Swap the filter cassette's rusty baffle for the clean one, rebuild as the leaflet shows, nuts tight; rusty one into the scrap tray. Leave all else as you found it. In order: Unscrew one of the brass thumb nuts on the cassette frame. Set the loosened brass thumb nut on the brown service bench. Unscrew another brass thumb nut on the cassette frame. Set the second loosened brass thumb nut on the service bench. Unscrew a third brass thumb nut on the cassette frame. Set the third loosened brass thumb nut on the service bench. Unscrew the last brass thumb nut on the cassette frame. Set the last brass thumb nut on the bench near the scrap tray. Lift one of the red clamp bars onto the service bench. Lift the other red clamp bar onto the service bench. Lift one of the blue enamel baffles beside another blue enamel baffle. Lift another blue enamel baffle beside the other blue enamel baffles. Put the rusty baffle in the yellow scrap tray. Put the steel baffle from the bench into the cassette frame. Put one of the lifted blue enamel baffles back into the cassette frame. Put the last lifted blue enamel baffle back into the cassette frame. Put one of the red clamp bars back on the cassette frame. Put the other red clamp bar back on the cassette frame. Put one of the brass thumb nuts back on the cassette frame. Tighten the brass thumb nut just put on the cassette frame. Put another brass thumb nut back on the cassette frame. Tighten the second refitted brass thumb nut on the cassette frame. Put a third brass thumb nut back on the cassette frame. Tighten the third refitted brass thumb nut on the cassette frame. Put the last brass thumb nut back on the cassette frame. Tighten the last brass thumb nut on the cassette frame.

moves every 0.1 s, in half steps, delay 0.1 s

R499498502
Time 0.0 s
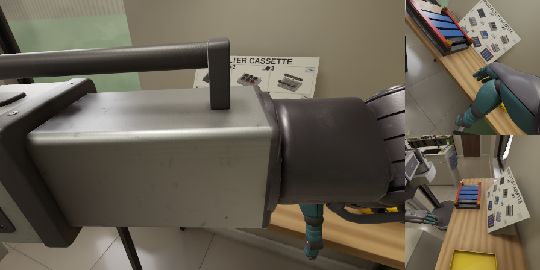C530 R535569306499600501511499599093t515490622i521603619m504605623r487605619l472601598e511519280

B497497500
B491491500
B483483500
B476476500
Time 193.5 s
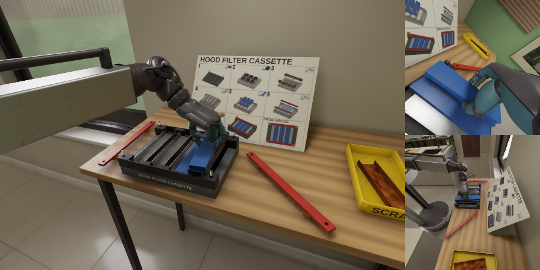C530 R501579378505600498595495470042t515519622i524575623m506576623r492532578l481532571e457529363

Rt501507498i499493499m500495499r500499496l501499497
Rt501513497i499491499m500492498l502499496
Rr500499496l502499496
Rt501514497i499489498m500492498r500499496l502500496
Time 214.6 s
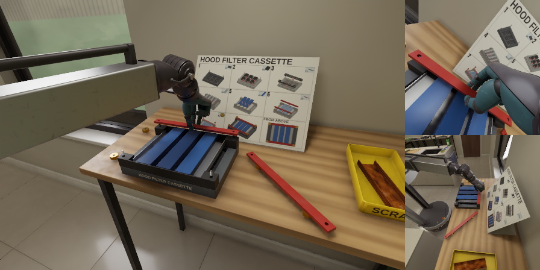C530 R489581410495600496538505592018t516531622i524564623m507564623r492529564l483531556e469528365

hold
R501506502
R501514502
R500516500499500498500
R499514498t501508498i499495499m499497499r500500499
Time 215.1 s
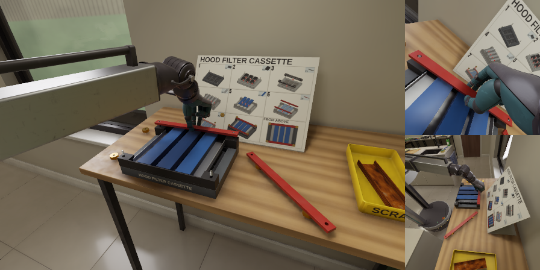C530 R489582410495600496538505592018t516531622i524564623m507564623r492529564l483530556e469529365

R498510501t500503500i500498500m500499500
Rt500499500i500501500m500501500r499500500
Rr499500500
R500502500t500498500i500501500r500500499
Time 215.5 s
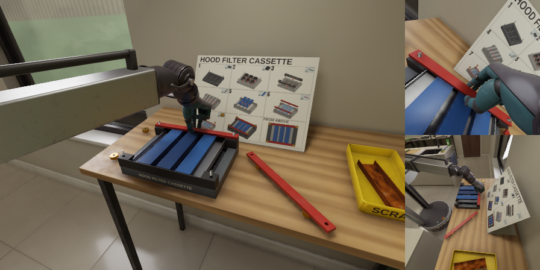C530 R489584410496600496538505592019t515531622i524565623m506565623r492529564l483530556e469531365

R500496500m500501500r500500499
R500488500t500496500i500503500m500503500
R500482500t500494500i500506500m500506500r500500503l500500503
R498482501m500505500l500500508
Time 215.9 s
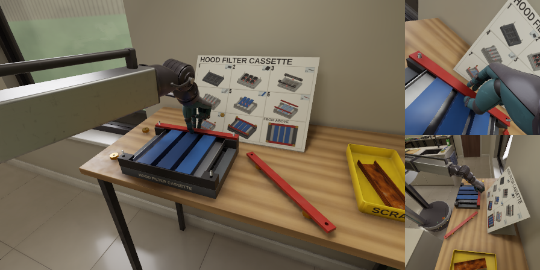C530 R489583410496600496538505592023t515529622i524567623m507567623r492529564l483530556e469530365

Ri499503499r499501509l500500506
R501496502l500501509
Rr499501504
Rr500501503l500501505
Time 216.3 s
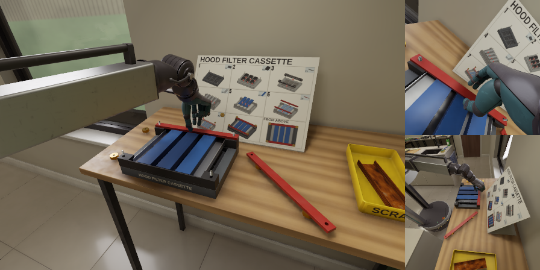C530 R489581410496600496538505592033t515524622i524571623m507572623r492529570l482530563e469528365

R500496500502502499500t500498500i500502500m500501500r500501503l500502504
R501484498502506499500r500501503l500501502
R508472492502510499500m500501500r500501502l500501502
R523472477501514498500l500501502
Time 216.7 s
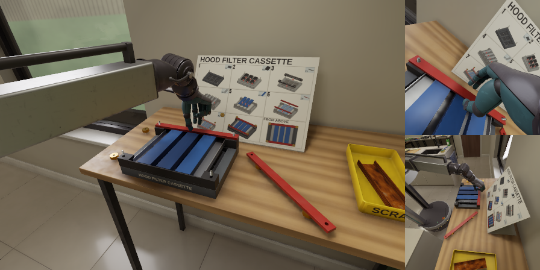C530 R489579410496600497540504591035t515523622i523573623m507572623r492531577l482532569e469527364

R541480460503518497500
R561490440503522497500
R577496424503524497500
R590498412505528495500
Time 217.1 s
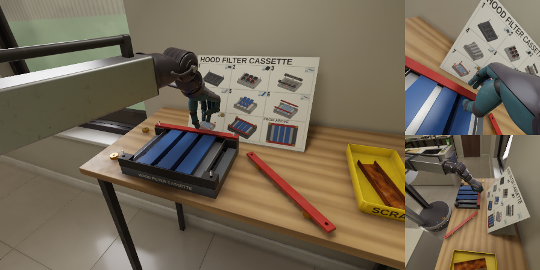C530 R498575401498600500552501585036t515522622i523573623m507573623r492532578l481533570e472523356

R594500409505530495500
R596500408505532495500
R596502408503532495500
R594502409502530493500
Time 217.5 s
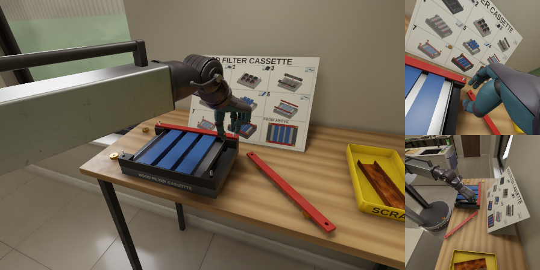C530 R516574383501600504568497573036t515522622i523573623m507573623r492532578l481533570e483524339

R590502412502530493500
R579504423500528494500
R564512437500524494500
R544534457500522494500
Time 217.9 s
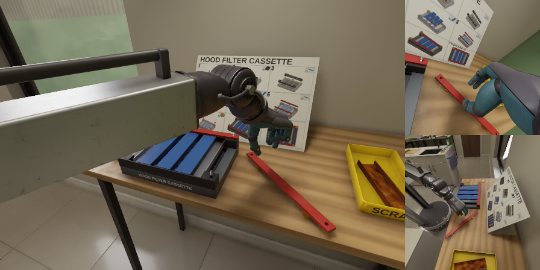C530 R538575361506600505584492554036t515522622i523573623m507573623r492532578l481533570e494526326

R528552474500522494500
R512554491501518496500
R502542499499512498500
R499524502
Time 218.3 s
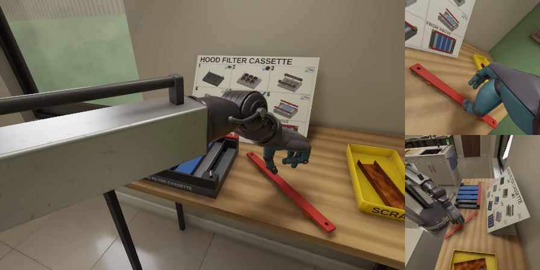C530 R546584354511599505591488539036t515522622i523573623m507573623r492532578l481533570e496535323

hold
hold
hold
R499510502
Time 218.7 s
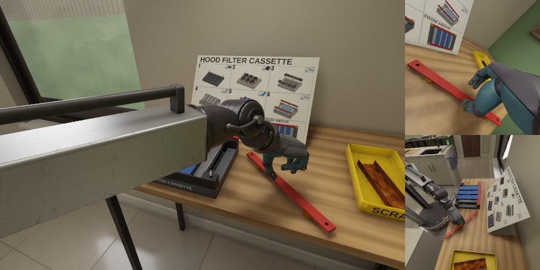C530 R546587354511599504592488537036t515522622i523573623m507573623r492532578l481533570e496538323

R501522502
R501530502
R501532502500498500500t500501500m500498500
R499526502t500505500i500496500m500494499
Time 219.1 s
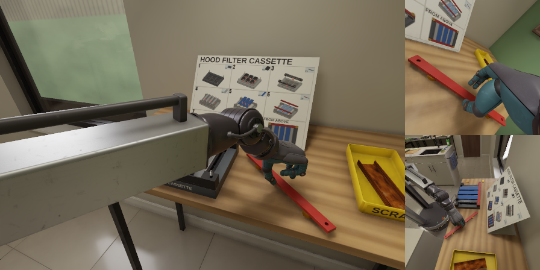C530 R546592354511599504592488537036t515522622i523573623m507573623r492532578l481533570e496541324

R498520501t500508500i500493500m500491500
R498512501t500511500i500490500m500495500
Rt500503500i500491500m500496500
Rt500503500i500496500m500501500
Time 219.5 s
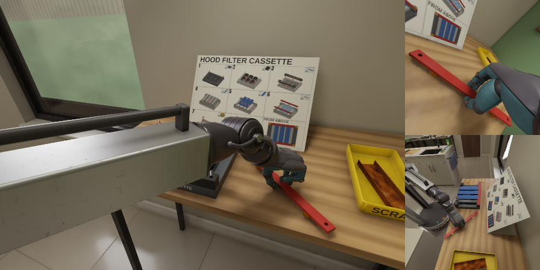C530 R546596354511599504592488538021t515530622i524566623m507566623r492532578l481533570e496545323

Rt500501499i500500499m500498499l501500500
Rt501508498i500499500m500496499r500499498l501499498
Rt501511497i499496499m499494498r500499496l502499496
Rt501510497
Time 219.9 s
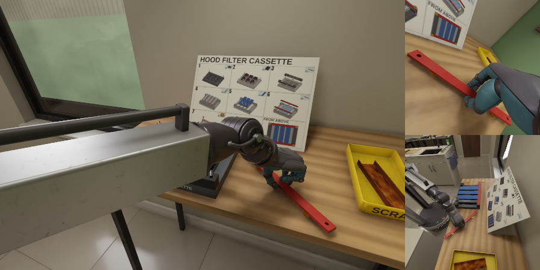C530 R546596354511599504592488538020t515530622i524565623m507565623r492532577l482532570e496545323

Rt501510497i499494499m499493498r500499496l502499496
Rr500499496l502499496
R501496502r500499496
R501484502m500494498r500499496l501499496
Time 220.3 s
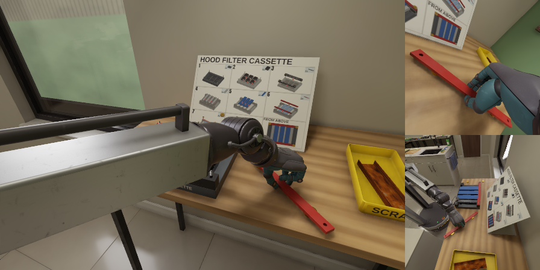C530 R546596354511599504592488538018t515531622i523564623m506564623r492530572l483531564e496545323

R498464501i500496499r500499496l501499496
R498436501
R496416501t500511497r500499496l500500498
R490416503500498500500
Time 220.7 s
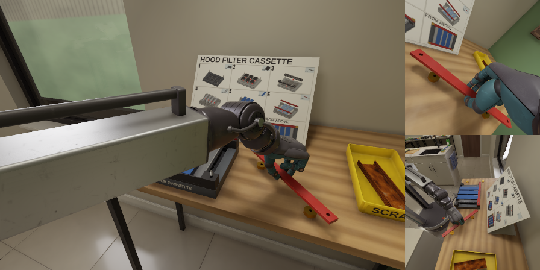C530 R546586354511599504592488538018t516531622i524564623m506564623r492529569l484530560e496538323

R476430504500494500500m500495498r500499496l500501499
R455452508499486498500
R430472510500480500500
R407488515500472500500i499495499r499500497l500501499
